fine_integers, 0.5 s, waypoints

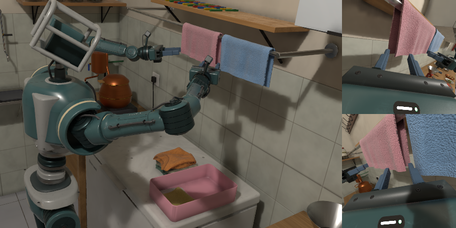R 598 -123 567, 75 64 18, 64 -76 2, 50. L 588 111 570, 75 -64 17, -64 -76 0, 50. Base. Camera -289 -1207 927, 51 77 -39, 85 -52 8
59805,-12271,56672,-16267,-6135,-19599,4976,58804,11140,57044,16411,-5950,19382,4964,0,0,0

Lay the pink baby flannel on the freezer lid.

61752,-10594,57112,-16265,-6133,-19596,4976,60810,8983,57520,16412,-5950,19377,4964,0,-12,-1
